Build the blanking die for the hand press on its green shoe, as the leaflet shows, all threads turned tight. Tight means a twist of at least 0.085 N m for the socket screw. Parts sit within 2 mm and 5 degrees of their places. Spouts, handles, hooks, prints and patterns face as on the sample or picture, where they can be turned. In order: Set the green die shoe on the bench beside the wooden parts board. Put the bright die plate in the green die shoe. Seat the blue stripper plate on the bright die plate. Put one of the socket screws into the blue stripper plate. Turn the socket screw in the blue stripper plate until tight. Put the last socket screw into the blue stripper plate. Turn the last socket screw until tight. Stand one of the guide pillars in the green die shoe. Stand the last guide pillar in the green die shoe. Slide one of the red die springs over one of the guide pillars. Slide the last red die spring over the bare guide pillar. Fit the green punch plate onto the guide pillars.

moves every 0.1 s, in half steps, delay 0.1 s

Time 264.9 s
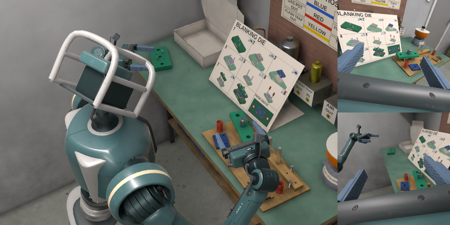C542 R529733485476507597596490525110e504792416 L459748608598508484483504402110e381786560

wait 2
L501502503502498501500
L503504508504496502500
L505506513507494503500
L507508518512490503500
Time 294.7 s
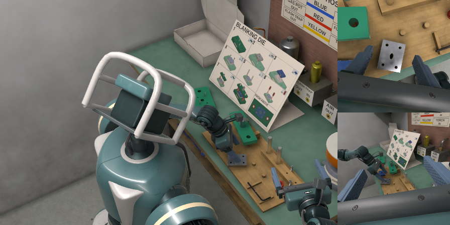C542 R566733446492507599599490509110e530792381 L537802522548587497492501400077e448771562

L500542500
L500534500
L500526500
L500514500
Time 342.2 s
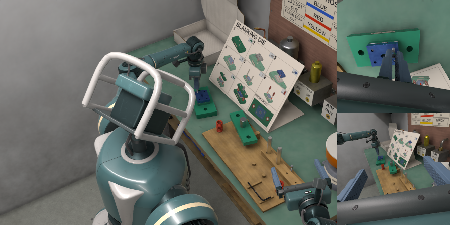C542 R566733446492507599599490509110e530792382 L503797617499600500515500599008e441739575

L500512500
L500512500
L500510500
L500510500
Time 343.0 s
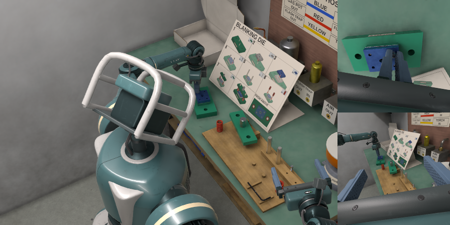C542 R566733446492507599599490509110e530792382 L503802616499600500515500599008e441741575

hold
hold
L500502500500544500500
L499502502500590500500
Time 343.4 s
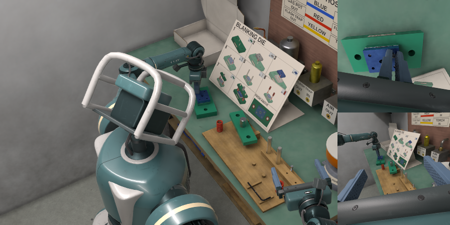C542 R566733446492507599599490509110e530792382 L503802616499600500519500598008e441741575

L499504502500606500500
L501504503500606500500
L501504503500604500500
L499504502500604500500
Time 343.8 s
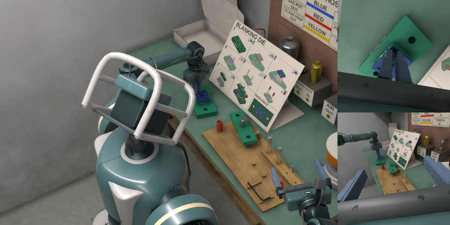C542 R566733446492507599599490509110e530792382 L503802617499600500583501555008e442741575

L499504502500606500500
L501504503500606500500
L501504503500608500500
L501504503500606500500
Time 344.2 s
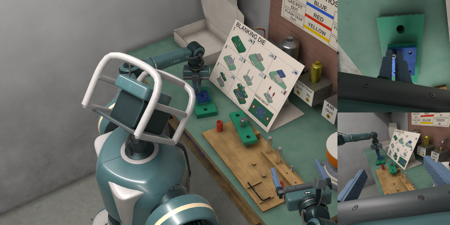C542 R566733446492507599599490509110e530792382 L503802617499600501597501477008e441741575

L501504503500604500500
L501504503500604500500
L501504503498606499500
L501504503498608499500
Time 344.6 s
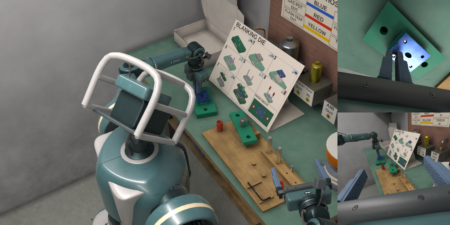C542 R566733446492507599599490509110e530792382 L503802617499600501551501414008e441741575

L501504503501606498500
L501504503501606498500
L501504503501604498500
L501504503500606500500
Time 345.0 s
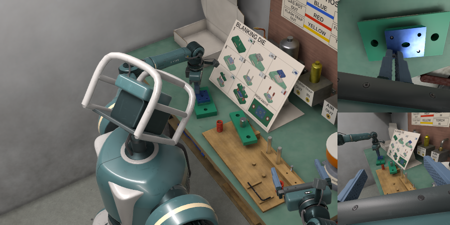C542 R566733446492507599599490509110e530792382 L503802616500600500473500404008e441741575

L501504503500606500500
L501504503501606498500
L501504503501606498500
L501504503500606500500
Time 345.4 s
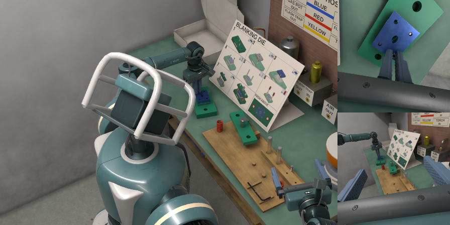C542 R566733446492507599599490509110e530792382 L503802616500600500412500453008e441740575

L502504501500606500500e504494502
L502504501500604500500
L502504501498606499500
L502504501498600499500
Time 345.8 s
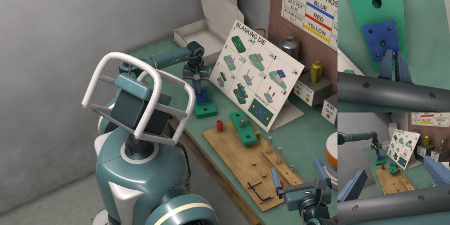C542 R566733446492507599599490509110e530792382 L503802616499600500405499531008e441739575

L502504501500562500500
hold
hold
hold
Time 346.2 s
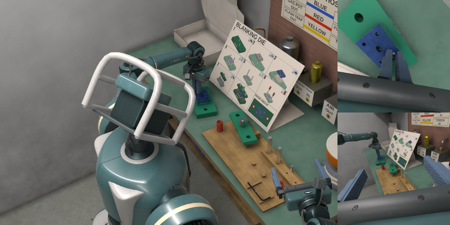C542 R566733446492507599599490509110e530792382 L503802616498600499423499564008e442740575

L500500500500500500500
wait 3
L502502501500452500510
L504504502501406498508
L504504502501392498500
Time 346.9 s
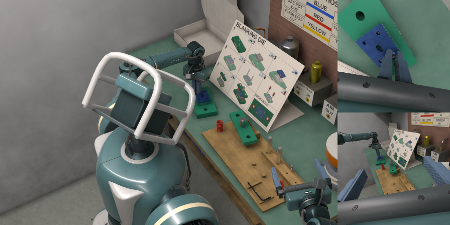C542 R566733446492507599599490509110e530792382 L503802616499600499414499552008e442740575

L499500502500390500500
L499498502501390503500
L500500500501390503500
L500500500500390500500
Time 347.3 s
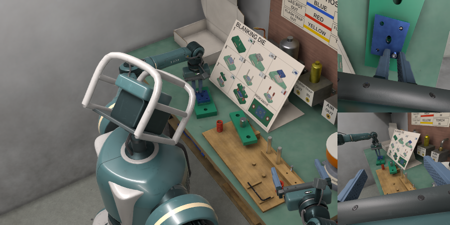C542 R566733446492507599599490509110e530792382 L503803617499600500404499472016e442740575

L499500502500390500500
L499500502502390501500
L500500500502390501500
L500498500500390500500
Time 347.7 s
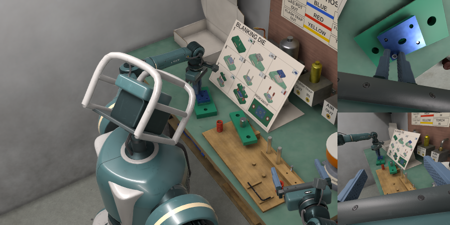C542 R566733446492507599599490509110e530792382 L503803617499600500456500410016e442741575

L500498500500390500500
L500500500500390500500
L499500497500390500500
L498500499499388502500
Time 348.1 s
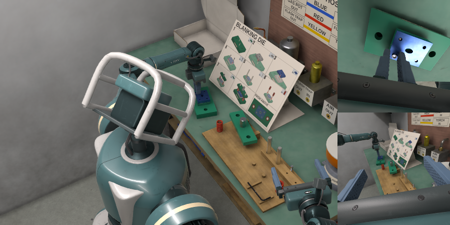C542 R566733446492507599599490509110e530792382 L503802617500600500537500407016e441741575

L500500500499390502500
L502500501502390501500
L500500500502392501500
L500500500500390500500e499492502
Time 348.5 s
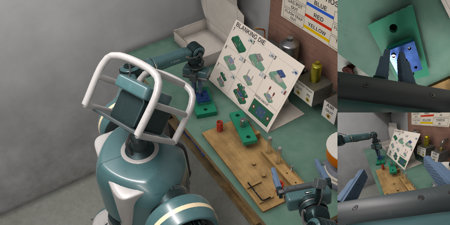C542 R566733446492507599599490509110e530792382 L503803617499600500594501466016e442742575

L500500500500404500484
L500500500500478500500
L500500500500558500500
L502502501500594500500
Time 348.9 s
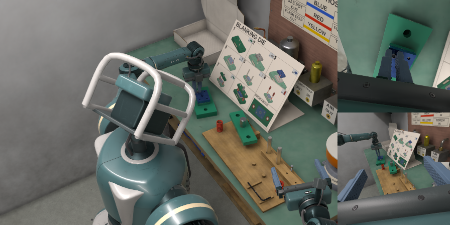C542 R566733446492507599599490509110e530792382 L503802617499600500598501521009e441741575

L500502500500602500500
L500502500500600500500
L500502500500600500500
L500502500498600499500
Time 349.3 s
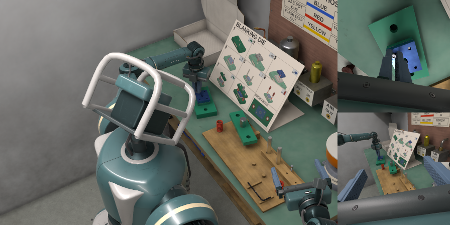C542 R566733446492507599599490509110e530792382 L503802617499600500586501449008e441741575

L500502500498598499500
L500502500500598500500
L499502502500600500500
L499502502500600500500
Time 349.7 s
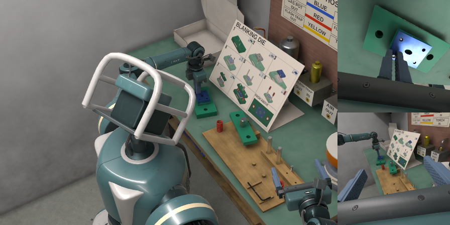C542 R566733446492507599599490509110e530792382 L503802617499600500528500404008e441741575

L499502502500598500500
L499502502500600500500
L499502502500600500500
L498502504500598500500
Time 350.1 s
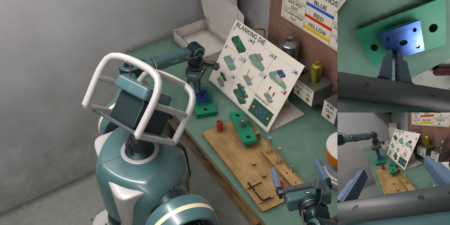C542 R566733446492507599599490509110e530792382 L503802616499600500453500412008e442740575

L498502504500598500500
L498502504500600500500
L500502504500600500500
L500502504500598500500
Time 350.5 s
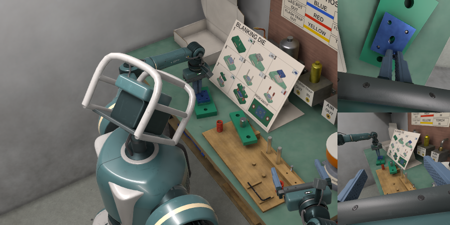C542 R566733446492507599599490509110e530792382 L503802616499600500405499468008e441740575

L500502504501598498500
L500502504501600498500
L500502504500594500500
L502502505500558500500
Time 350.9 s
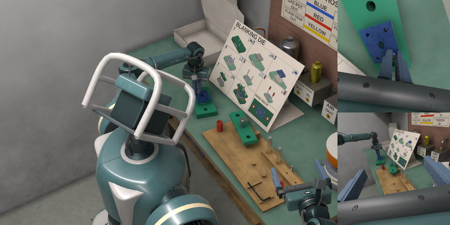C542 R566733446492507599599490509110e530792382 L503802616499600500409499542008e441740575

hold
L503502503
hold
L500502500500500500500
hold
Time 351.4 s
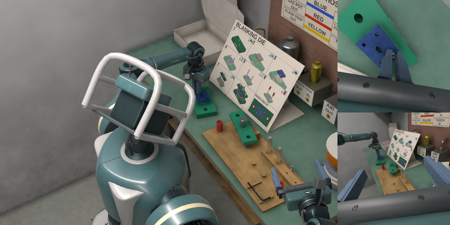C542 R566733446492507599599490509110e530792382 L503802616499600500423499564008e442740575

hold
hold
L501502503503452499510
L501502503503406499508
L501502503500390500500
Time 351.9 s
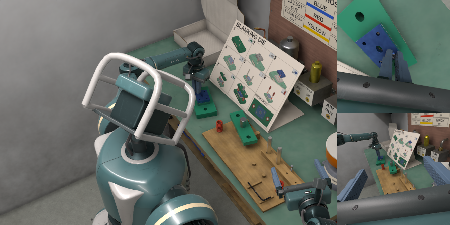C542 R566733446492507599599490509110e530792382 L503802616499600500415499553009e441740575

L501500503500390500500
L500498500500390500500
L498500499500390500500
L498500499502390501500
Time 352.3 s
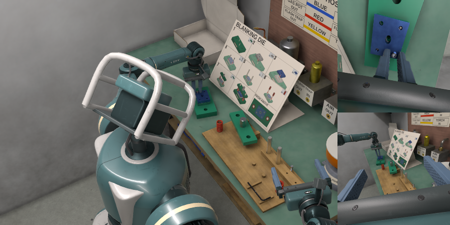C542 R566733446492507599599490509110e530792382 L503803617499600500404499472016e441741575

L500500500502390501500
L501500498500390500500
L501500498500392500500
L500500500500392500500
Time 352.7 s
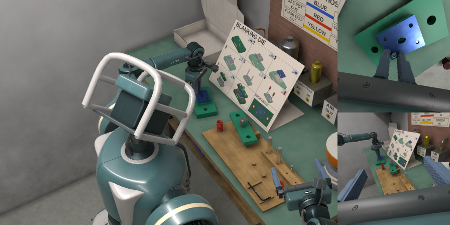C542 R566733446492507599599490509110e530792382 L503803617499600500456500410016e441741575

L500500500500390500500
L500500500502390501500
L500500500502390501500
L500500500500390500500
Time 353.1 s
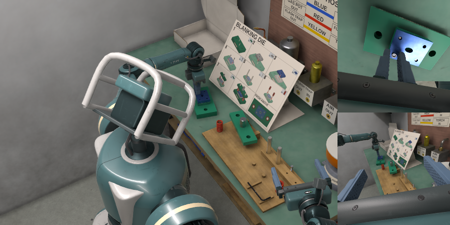C542 R566733446492507599599490509110e530792382 L503803616499600500537501407016e441742575

L500500500500390500500
L500500500500390500500
L502500501500392500500
L502500501500390500500
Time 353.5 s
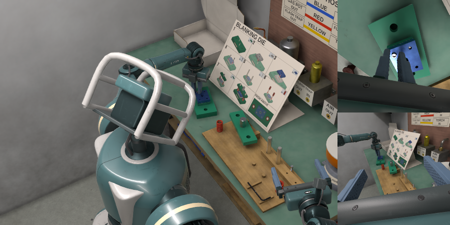C542 R566733446492507599599490509110e530792382 L503803616499600500594501465016e441742574

L500500500502406501484
L498500499500482500500e499494502
L498500499500564500500
L500500500500602500500
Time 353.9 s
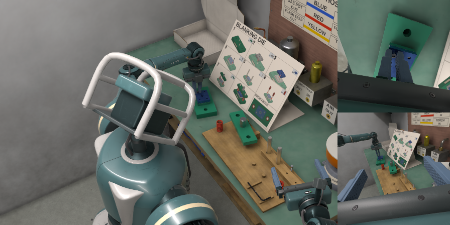C542 R566733446492507599599490509110e530792382 L503803616499600500598501518009e441742574

L500500500500610500500
L500500500500610500500
L500500500500612500500
L500500500500610500500
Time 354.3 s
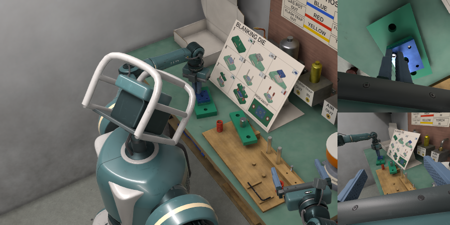C542 R566733446492507599599490509110e530792382 L503803616499600500582501442008e441742575

L500500500500608500500
L500500500500610500500
L500500500498610499500
L500500500498610499500
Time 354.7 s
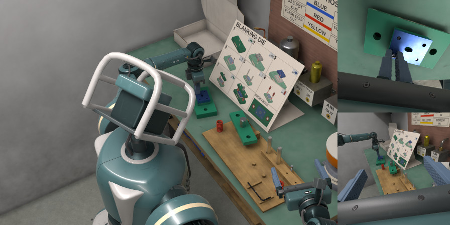C542 R566733446492507599599490509110e530792382 L503803616499600501511501401008e441742575

L500500500500608500500
L500500500500610500500
L500500500500610500500
L500500500500610500500
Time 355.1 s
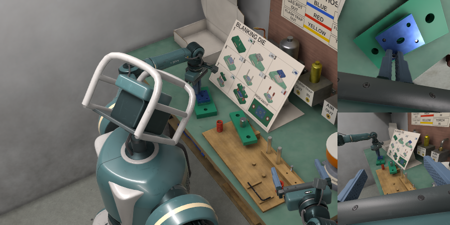C542 R566733446492507599599490509110e530792382 L503803616499600500434500425008e441741575

L500500500500610500500
L500500500500610500500
L500500500500610500500
L500500500500610500500
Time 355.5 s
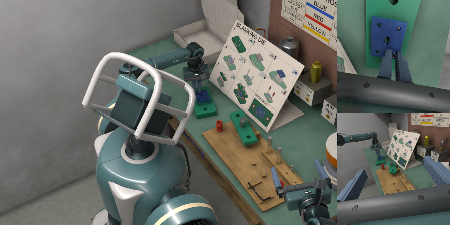C542 R566733446492507599599490509110e530792382 L503803617499600501400499499008e441741575

L500500500499602502500
L500500500499562502500
L500500500500522500500
hold
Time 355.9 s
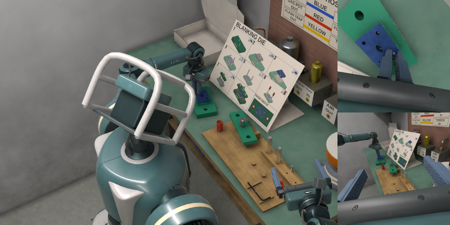C542 R566733446492507599599490509110e530792382 L503803617499600500422499562008e441741575

hold
L500500500500452500510
L500500500500406500507
L498500499500392500500e499494502
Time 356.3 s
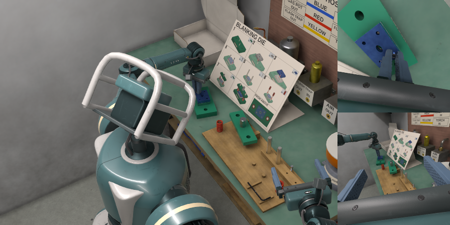C542 R566733446492507599599490509110e530792382 L503803617499600500415499552012e441741575

L498500499500392500500
L500498500500390500500
L502500501500390500500
L502502501502390501500
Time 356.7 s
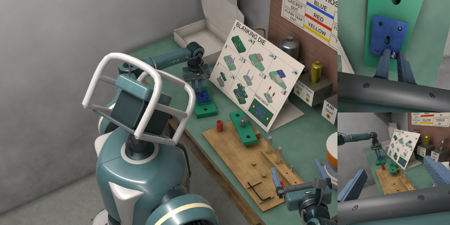C542 R566733446492507599599490509110e530792382 L503803616499600500404499472015e441741575

L500500500502390501500
L501500498500392500500
L500500500500390500500
L500500500500390500500
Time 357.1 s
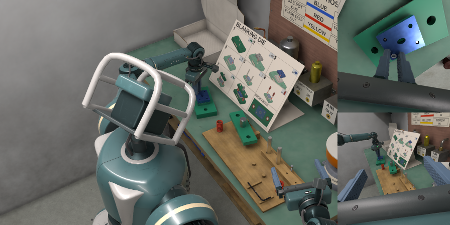C542 R566733446492507599599490509110e530792382 L503803616499600500456500410015e441741575

L498500499500390500500
L498500499500388500500
L500500500502390501500
L502500501502390501500
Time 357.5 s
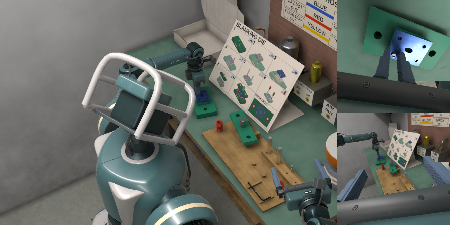C542 R566733446492507599599490509110e530792382 L503803616499600500537500407015e441742575

L500500500500390500500
L500500500500390500500
L500500500500390500500
L500500500500390500500
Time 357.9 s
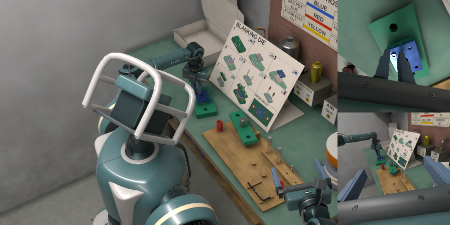C542 R566733446492507599599490509110e530792382 L503803616499600500594501466015e441742574

L500500500500406500485
L500500500500480500500
L500500500500558500500
L500500500500594500500
